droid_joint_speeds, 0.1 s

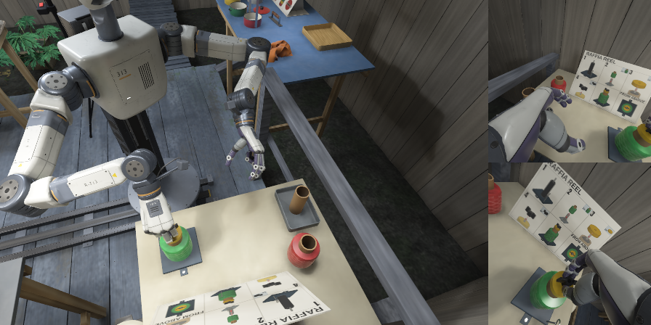R joints 70 50 -63 108 44 -96 75, 591 -271 177, 1 1 -100, 88 -47 1, 12, tips 13 33 124, 24 58 125, 7 60 125, -10 43 57, -22 41 51. L joints 84 38 -85 103 53 -45 101, 625 -1 229, 8 -72 -69, -99 -11 0, 76, tips 15 -1 124, 23 -92 125, 6 -92 125, -10 -40 66, -22 -39 59. Torso joints 664. Camera 925 -374 906, -37 48 -80, 76 65 4

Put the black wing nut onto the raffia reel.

[0.15, -0.32, -0.17, -0.31, -0.02, -0.68, 0.97, 1.00, -0.005, -0.015, 0.000, 0.000, 0.000, 0.000, 0.000, 0.000, 0.000, 0.000, 0.000, 0.000, 0.000, 0.000, 0.000, -0.01, 0.00, 0.00, 0.01, -0.02, 0.00, 0.02, 0.20, 0.000, 0.000, 0.000, 0.000, 0.000, 0.000, 0.000, 0.000, 0.000, 0.000, 0.000, 0.000, 0.000, 0.000, 0.000, 0.006]
